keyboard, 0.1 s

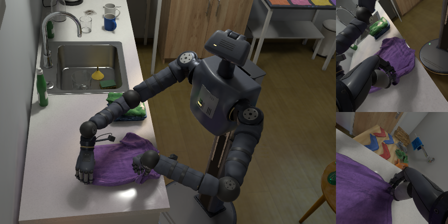R -189 1397 1083, 1 100 -9, 3 -9 -100, 0, tips 16 42 122, 21 58 126, 4 56 125, -12 51 121, -28 53 109. L 51 1344 1097, 2 100 -5, 26 -5 -97, 0, tips 16 -45 121, 21 -58 125, 5 -55 124, -13 -52 122, -27 -54 110. Base. Camera 1434, 7 66 74, 99 -11 0

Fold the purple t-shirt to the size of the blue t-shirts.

R> a1 r1 w2 k1 L> a2 r3 w8 k1
